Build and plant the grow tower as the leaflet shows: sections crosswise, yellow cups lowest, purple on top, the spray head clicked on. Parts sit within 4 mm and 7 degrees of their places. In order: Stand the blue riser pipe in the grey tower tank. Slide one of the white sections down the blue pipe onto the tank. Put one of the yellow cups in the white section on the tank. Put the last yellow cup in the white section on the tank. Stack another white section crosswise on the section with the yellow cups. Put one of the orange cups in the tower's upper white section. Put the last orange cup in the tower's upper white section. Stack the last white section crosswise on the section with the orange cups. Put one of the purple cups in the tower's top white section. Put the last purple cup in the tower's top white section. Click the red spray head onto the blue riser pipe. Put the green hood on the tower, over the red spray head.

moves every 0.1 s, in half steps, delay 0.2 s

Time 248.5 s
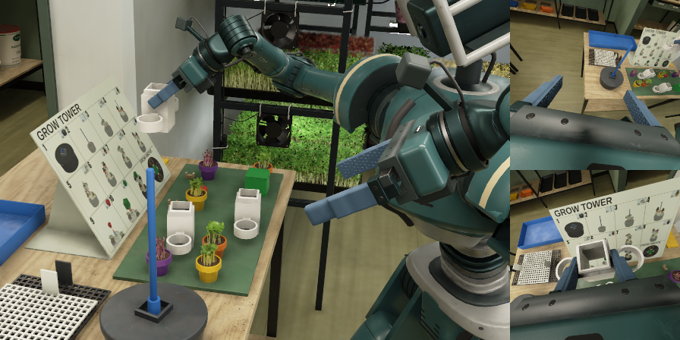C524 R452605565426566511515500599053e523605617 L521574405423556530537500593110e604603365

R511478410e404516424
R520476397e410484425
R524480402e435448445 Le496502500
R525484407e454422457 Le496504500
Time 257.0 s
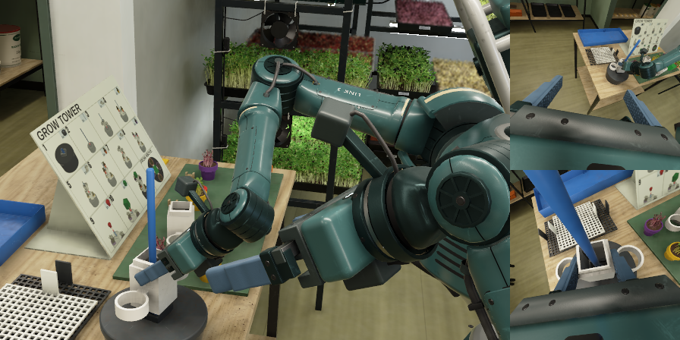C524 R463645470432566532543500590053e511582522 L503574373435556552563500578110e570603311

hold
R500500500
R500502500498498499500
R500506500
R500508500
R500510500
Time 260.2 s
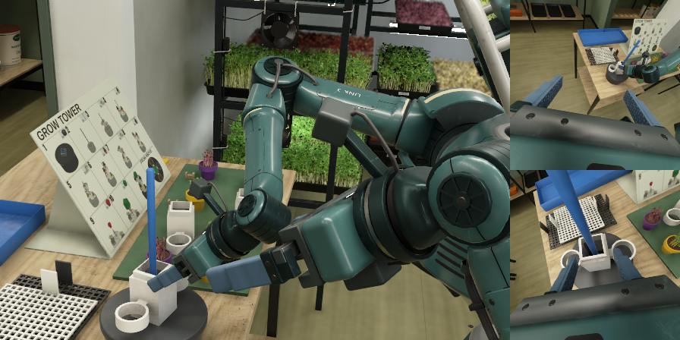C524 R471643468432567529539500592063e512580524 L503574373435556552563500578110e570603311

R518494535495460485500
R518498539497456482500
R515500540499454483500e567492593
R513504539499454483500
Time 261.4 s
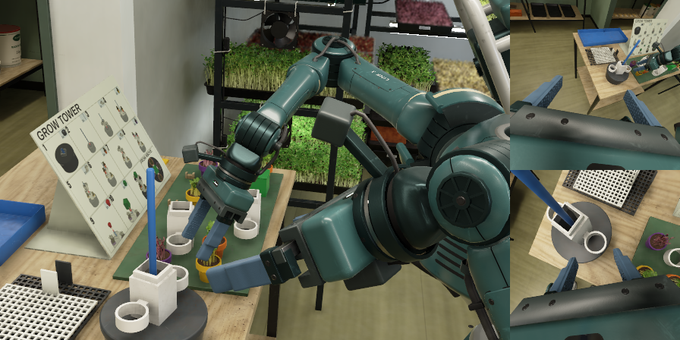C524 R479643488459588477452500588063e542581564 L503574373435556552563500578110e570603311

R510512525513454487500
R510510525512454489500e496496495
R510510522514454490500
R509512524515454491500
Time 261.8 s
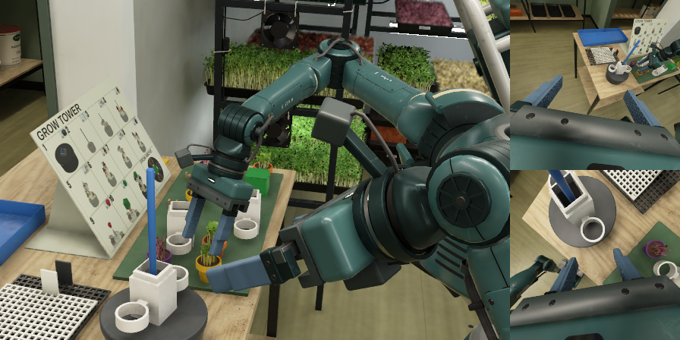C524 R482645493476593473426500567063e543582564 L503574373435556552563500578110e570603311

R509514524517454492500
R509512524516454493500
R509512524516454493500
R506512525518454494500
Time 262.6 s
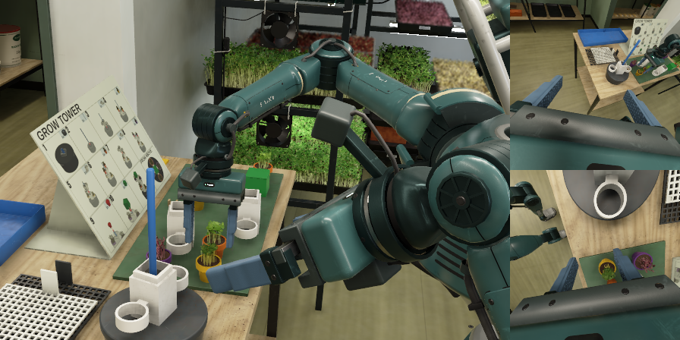C524 R485650503499599488400500508063e538582561 L503574373435556552563500578110e570603311

R504512524518456502500e494490494
R502510523517454506500
R501512522517454506500
R500512523517454506500
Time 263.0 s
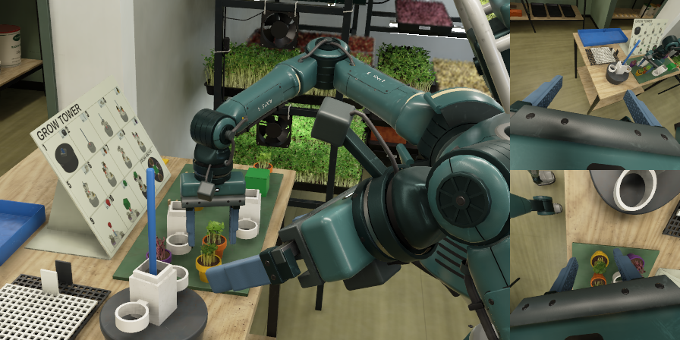C524 R486653508500600501403500476063e537581560 L503574373435556552563500578110e571603311

R501512522515454507500
R501510522514456508500
R499510521514456511500
R499510521514454511500
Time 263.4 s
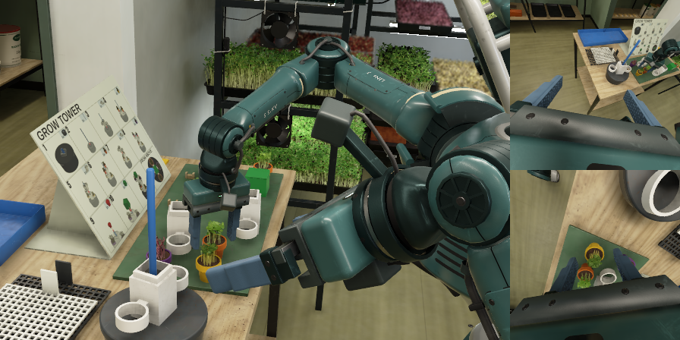C524 R486655512493599511416500445063e538581561 L503574373435556552563500578110e571603311

R500512519511454512500
R498510518510456514500e528504520
R498510515509460512500e528506520
R497506512507468511500e526518519
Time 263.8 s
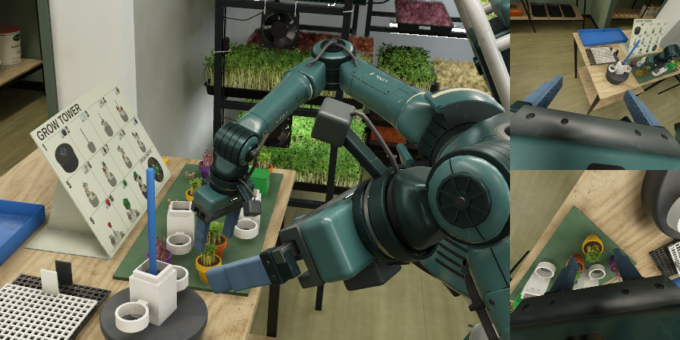C524 R485657517480597516439500421063e543583565 L503574373435556552563500578110e571603311

R501506510505476508500e524520518
R500504507503484507500e517514511
R500502504502488504500
hold
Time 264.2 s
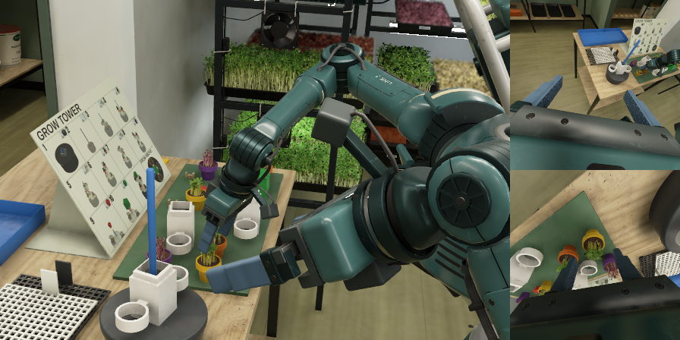C524 R485659519469594515457500410063e547586568 L503574373435556552563500578110e570603311

hold
hold
R497514501
R497526501
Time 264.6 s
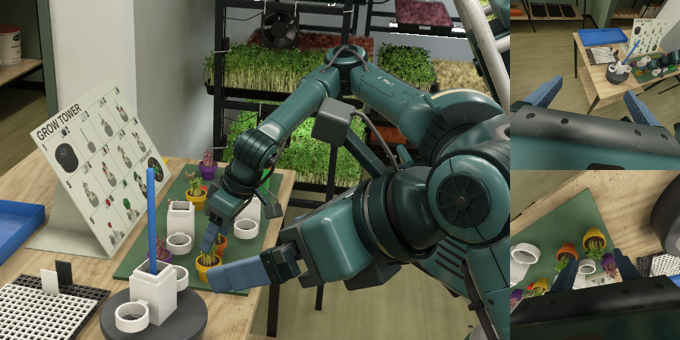C524 R485659520468594514461500408063e548586568 L503574373435556552563500578110e570603311

R496538502
R493542503
R493540503
R493532503
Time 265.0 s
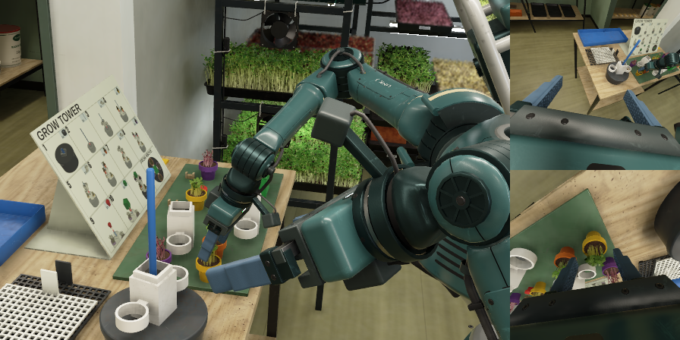C524 R484666520468594514460500408063e546588567 L503574373435556552563500578110e570603311

R496524502
R497518501
hold
hold
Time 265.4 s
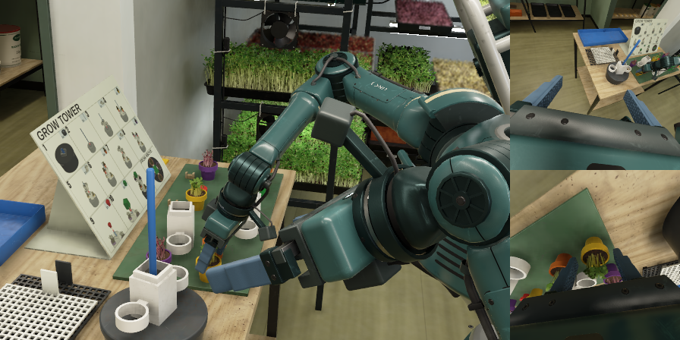C524 R483671521468594514460500408063e544590567 L503574373435556552563500578110e570603311

hold
R499500502500500500484
hold
R500500500
hold
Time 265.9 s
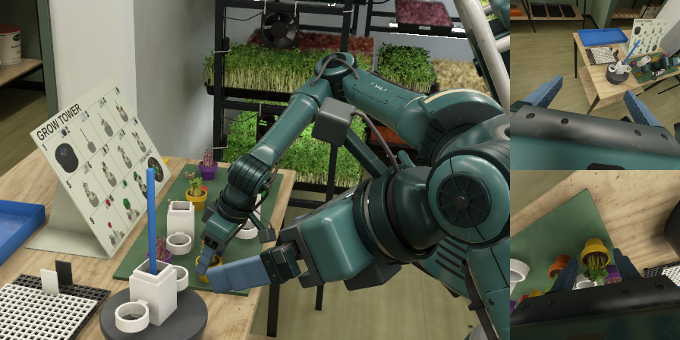C524 R483672521468594514460500408054e544590567 L503574373435556552563500578110e570603311

hold
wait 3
R500480500
R500460500
R499446497
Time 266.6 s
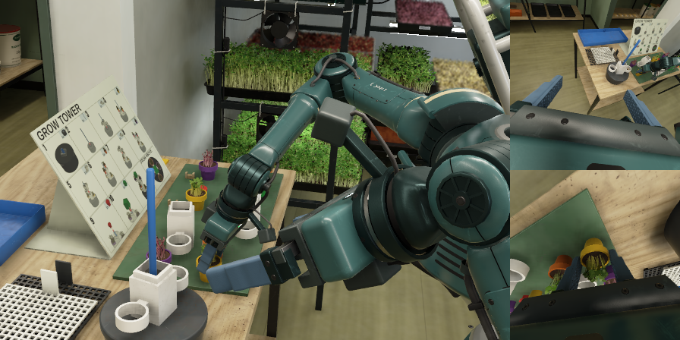C524 R483672521468594514460500408049e544590567 L503574373435556552563500578110e570603311

R499444490500502500500
R501442468500510500500
R503444446500518500500e460468470
R504448422500524500500e438462452
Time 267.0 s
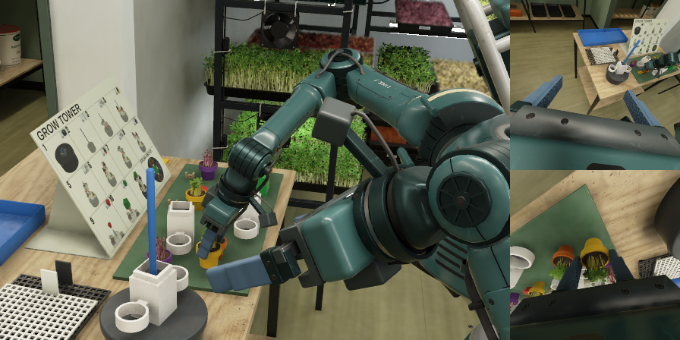C524 R483661519468594514459500409049e545586567 L503574373435556552563500578110e570603311

R505452409500528500500e428464438
R507460401500530500500e423466424
R506464400500530500500e427464417
R507468398500530500500
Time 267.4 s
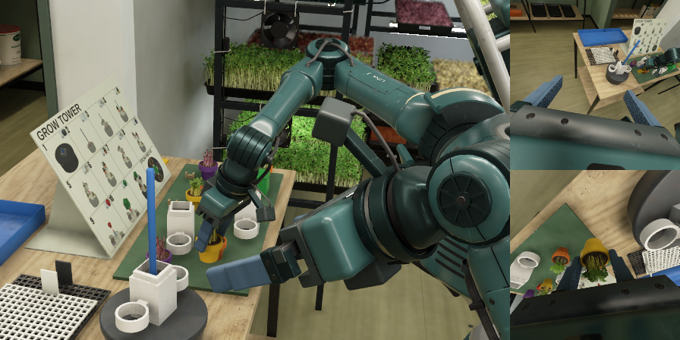C524 R484650503471594520444500417049e531579555 L503574373435556552563500578110e570603311

R507468398500532500500
R505470397500532500500
R501468397500534500500
R495470398500536500500
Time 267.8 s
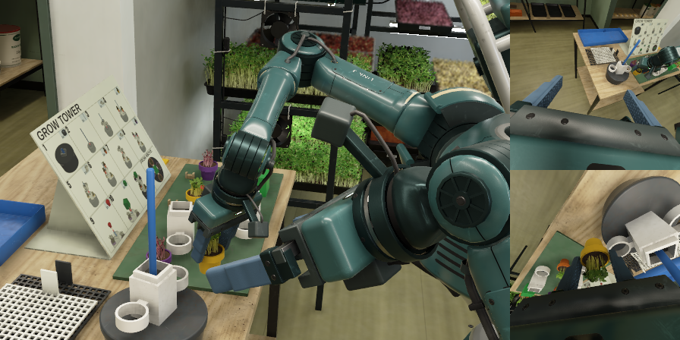C524 R486643481476594526427500432049e518573534 L503574373435556552563500578110e570603311

R488470403500536500500
R477474415499536502500
R465478431499536502500
R453486454498532499500
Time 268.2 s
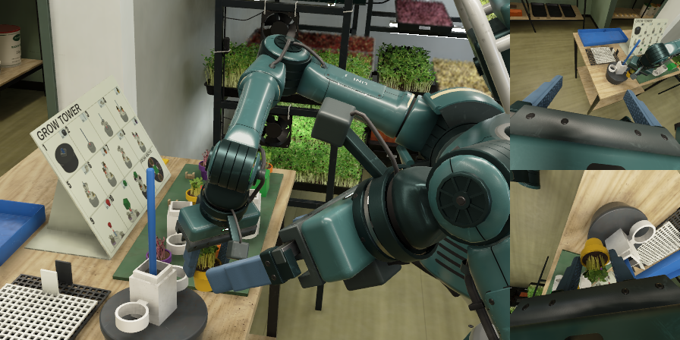C524 R485637460484594532412501453049e511572513 L503574373435556552563500578110e570603311

R444494477498528499500
R432500500499526502500
R423504513501524503500
R426512520500522500500
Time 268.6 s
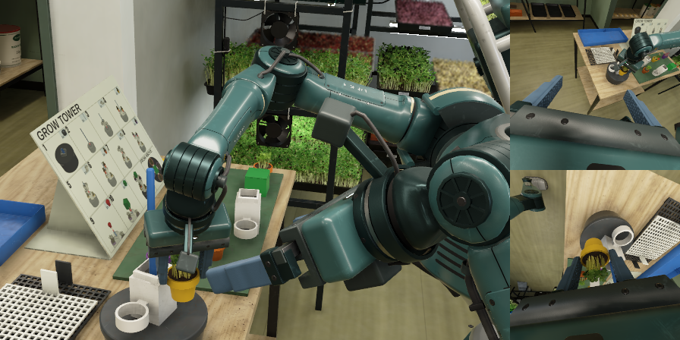C524 R475634452492594534403502474049e510574501 L503574373435556552563500578110e570603311

R435518518500518500500
R454524514499514502500
R472528506501508503500
R489530503
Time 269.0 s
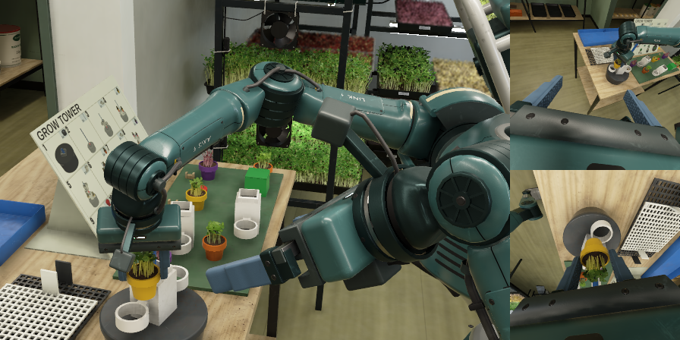C524 R461637455498594534401502489049e508580495 L503574373435556552563500578110e570603311

R496526500
R499516502
hold
hold
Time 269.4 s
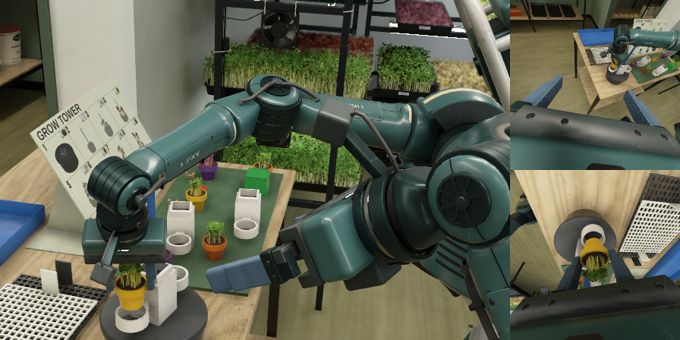C524 R459643456498594535400501491049e508583494 L503574373435556552563500578110e570603311

hold
R500508500
R500516500
R502526501
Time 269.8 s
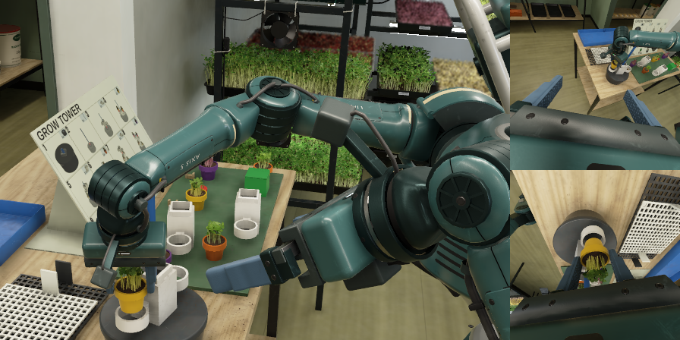C524 R458644456498594535400501491049e508583494 L503574373435556552563500578110e570603311

R500528500
R500528500
R501524498
R501520498
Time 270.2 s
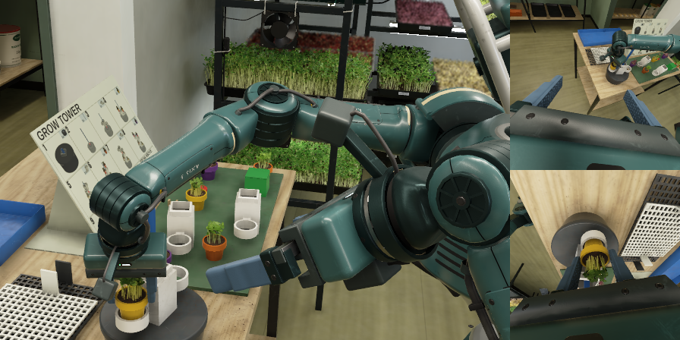C524 R459649456498594535400501491049e508586494 L503574373435556552563500578110e570603311

R500516500
R500508500
hold
hold
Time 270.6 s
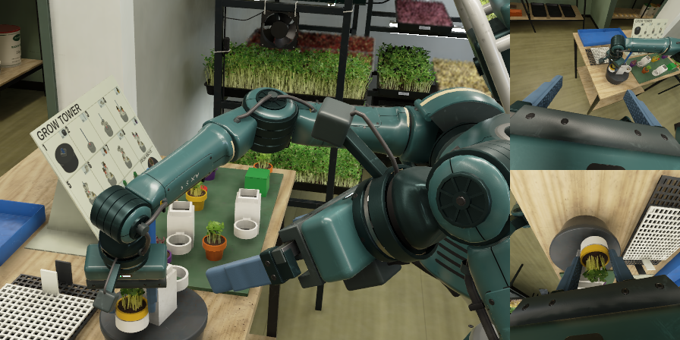C524 R459652456498594535400501491049e507587494 L503574373435556552563500578110e570603311

R500500500500500500507
hold
hold
hold
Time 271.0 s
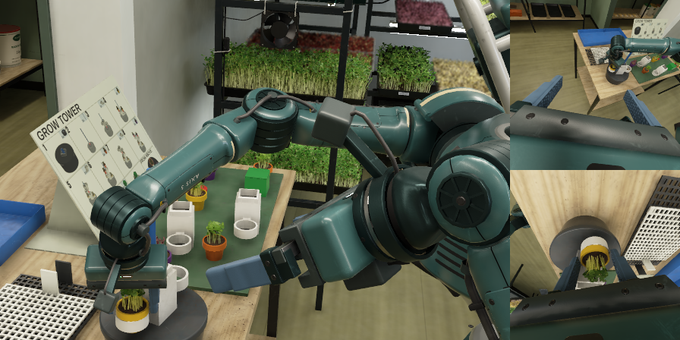C524 R459652456498594535400501491056e507587494 L503574373435556552563500578110e570603311

R500488496
R500470488
R504450479498502499500
R510440473498504499500
R519442469496506500500
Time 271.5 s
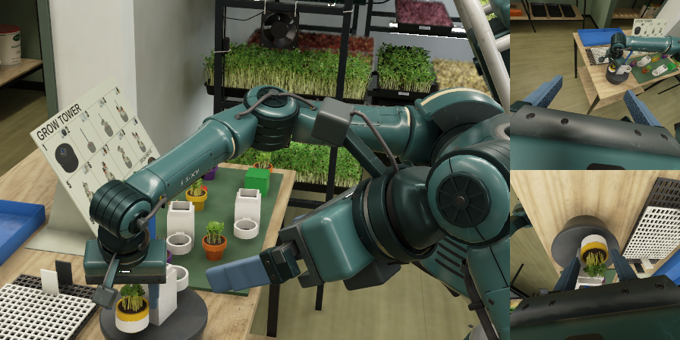C524 R459647454498594534400501492056e508585492 L503574373435556552563500578110e570603311

R530460474493510500500e505468503
R542476486490516501500
R553490502486522500500
R564496521483526501508
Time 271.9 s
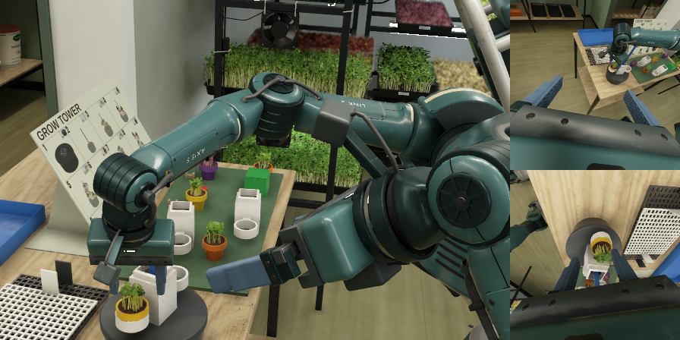C524 R465638449500595530400501499056e509579493 L503574373435556552563500578110e570603311

R574498539480530502500
R577498550480532502500
R573502557477534502500
R562504562478534505500
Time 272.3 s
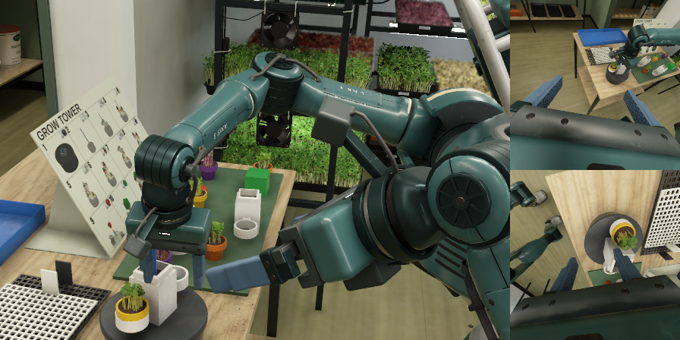C524 R479637456504598517402500519064e510576514 L503574373435556552563500578110e570603311

R550506571480534506500
R538508575480532506500
R526512580480532506500
R518514582480532509500
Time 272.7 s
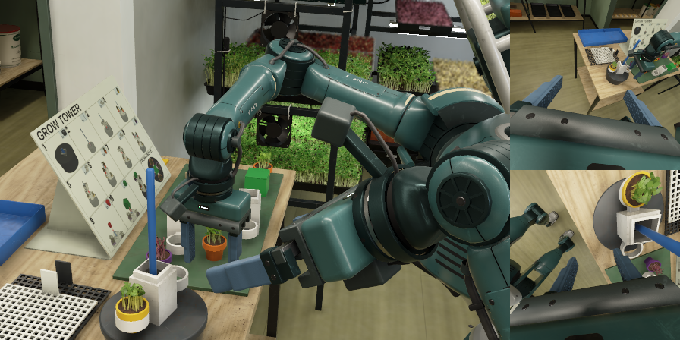C524 R490638470501600501409500542064e519577538 L503574373435556552563500578110e570603311

R509514588484534511500
R502514588484534511500e583524587
R496516589483532513500e587524576
R491516594484532514500
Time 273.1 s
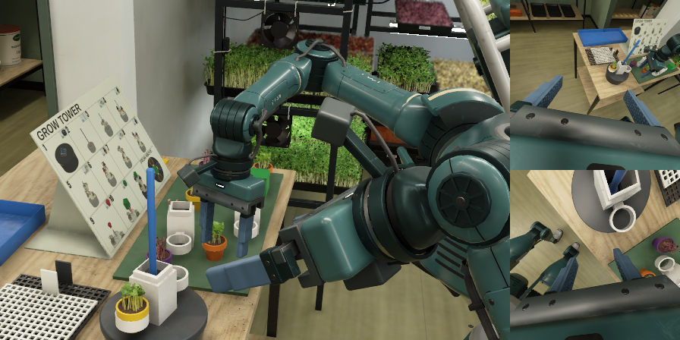C524 R492641488492599489422501562064e534582558 L503574373435556552563500578110e570603311

R489516597486532515500
R486516598488532516500
R484516598488534519500
R483516600488534519500
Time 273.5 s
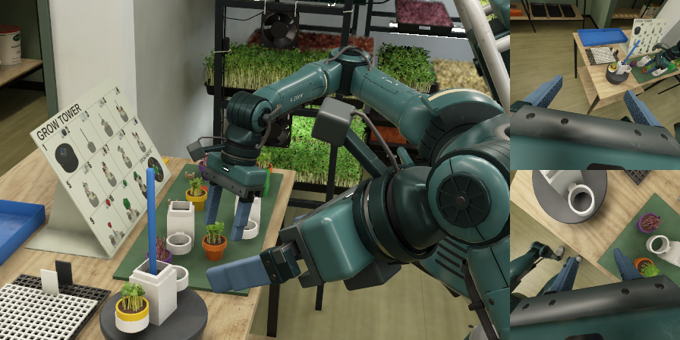C524 R489644507478596482438501579064e554589571 L503574373435556552563500578110e570603311

R484516598490532520500
R484516601491532518500
R483516603493534519500
R483516603492534521500
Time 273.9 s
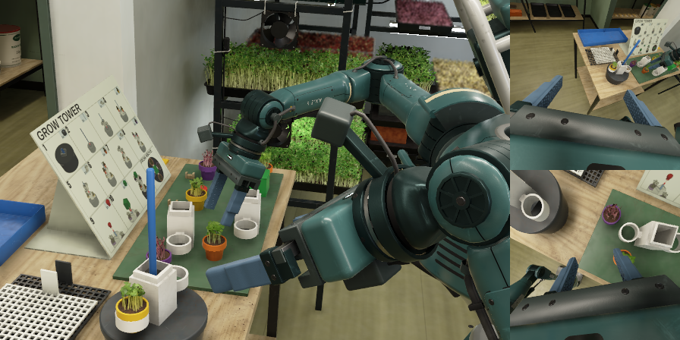C524 R486648528461590482459501591064e572594577 L503574373435556552563500578110e570603311

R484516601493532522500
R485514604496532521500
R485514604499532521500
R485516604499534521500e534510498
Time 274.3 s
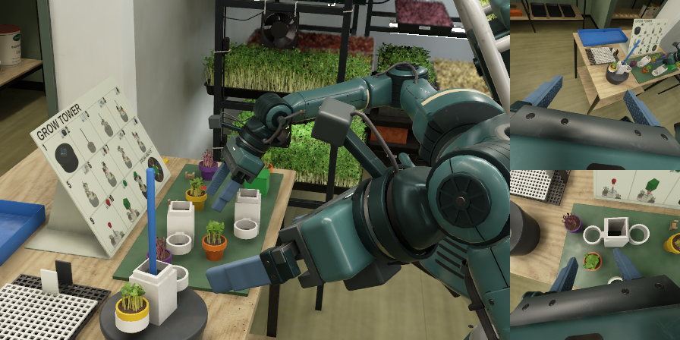C524 R482651550444582489481501598064e584597578 L503574373435556552563500578110e570603311

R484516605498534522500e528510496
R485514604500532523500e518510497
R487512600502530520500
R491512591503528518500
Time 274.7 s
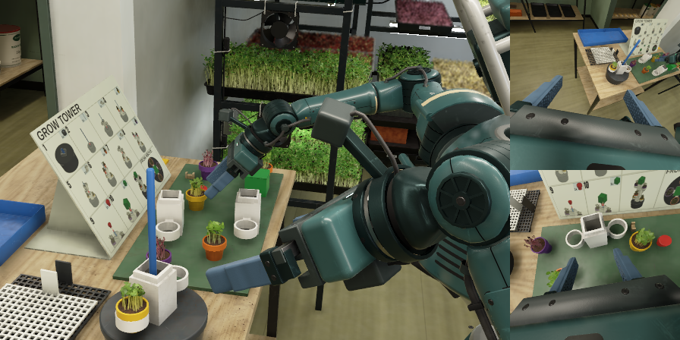C524 R479654572431573503505501600064e590598578 L503574373435556552563500578110e570603311

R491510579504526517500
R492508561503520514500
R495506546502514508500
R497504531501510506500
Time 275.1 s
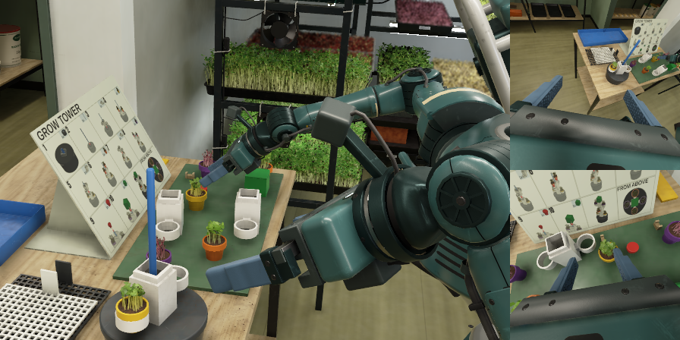C524 R477656588425564517523501597064e590599578 L503574373435556552563500578110e571603311

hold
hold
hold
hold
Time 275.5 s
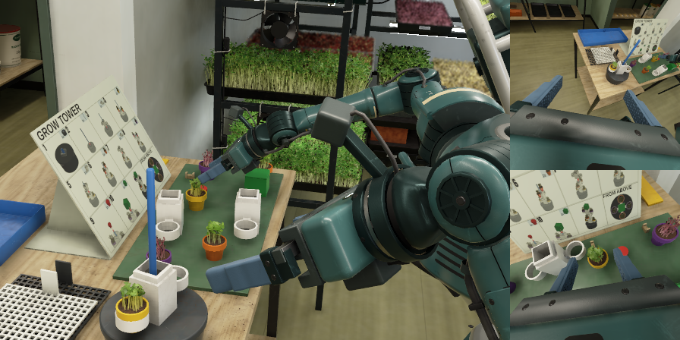C524 R476657592424562521527501596064e589599578 L503574373435556552563500578110e571603311

hold
R494514501
R488528504
R481542507
R479546508
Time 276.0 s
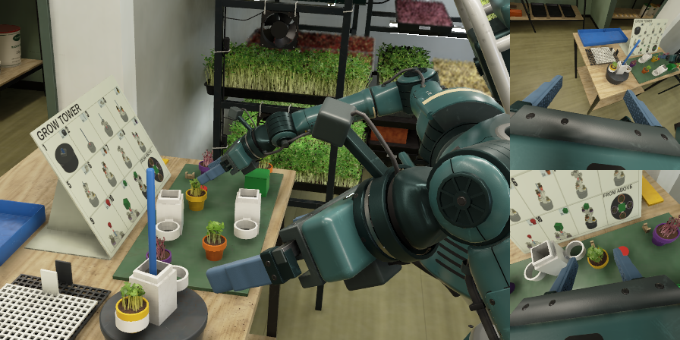C524 R475659593424562521527501596064e587598578 L503574373435556552563500578110e571603311

R477544507
R480536506
R485526505
R491520504
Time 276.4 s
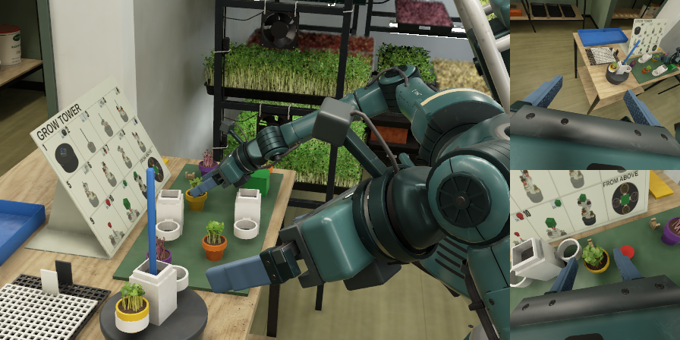C524 R470668594424562521527501596064e578598578 L503574373435556552563500578110e571603311

R494508501
hold
hold
R500500500500500500484
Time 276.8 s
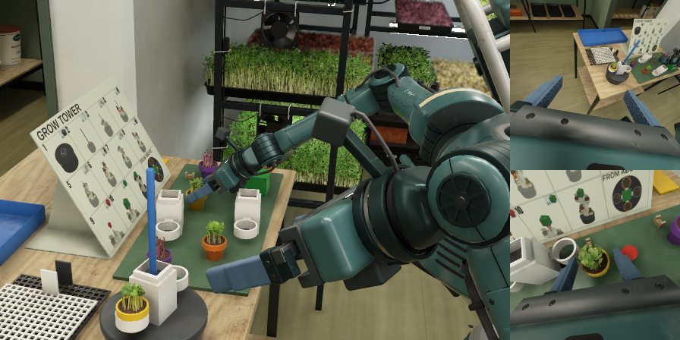C524 R469670595424562521527501596064e575597577 L503574373435556552563500578110e571603311

hold
hold
hold
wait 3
R500500500500500500497
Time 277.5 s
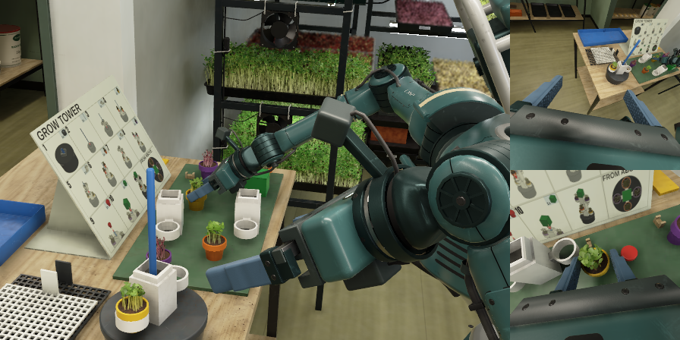C524 R469670595424562521527501596049e575597577 L503574373435556552563500578110e571603311

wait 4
R500478500
R500456500
R499432494502498501500
R500422486502496501500
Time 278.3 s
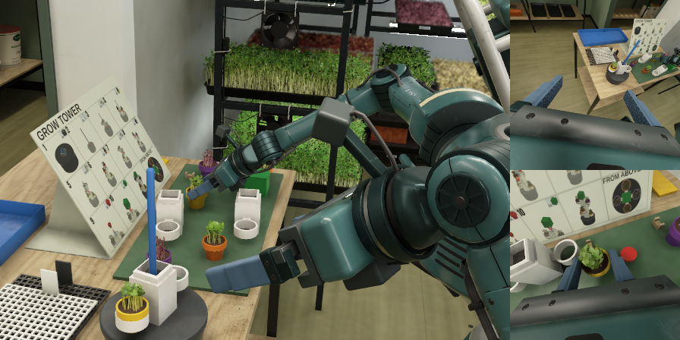C524 R469666595424562521527501596049e577597578 L503574373435556552563500578110e570603311

R500420467500490500500
R499426445500484500500
R496438422500478500500
R496454408500474500500
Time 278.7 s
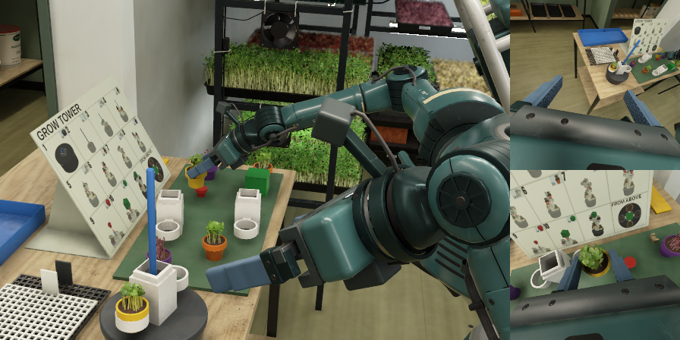C524 R469650588423562516520500598049e585598578 L503574373435556552563500578110e571603311

R497466395500472500500
R499474388500470500500
R499480384500470500500
R499484381500470500500
